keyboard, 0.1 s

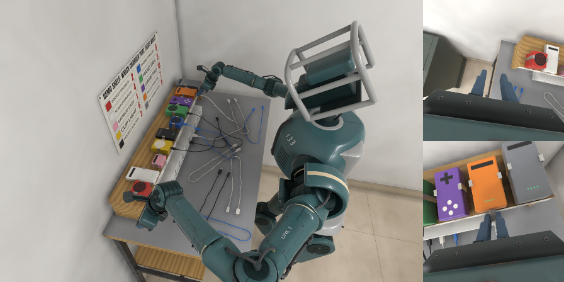R -79 918 1303, -52 84 15, 25 -2 97, 11. L -225 781 432, -50 86 12, 22 0 97, 30. Base. Camera 1060, -1 71 71, 100 1 0

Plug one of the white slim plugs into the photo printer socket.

R> z13
